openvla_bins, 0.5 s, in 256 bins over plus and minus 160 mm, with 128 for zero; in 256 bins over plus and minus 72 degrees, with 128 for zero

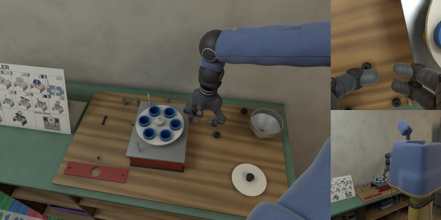R 151 44 935, 4 61 79, -88 -35 31, 20, tips 0 -22 159, 15 20 161, -15 20 160. Camera 907, -4 -61 -79

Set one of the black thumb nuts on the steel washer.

179 154 166 127 114 110 33 128 128 128 128 128 128 128 128 128
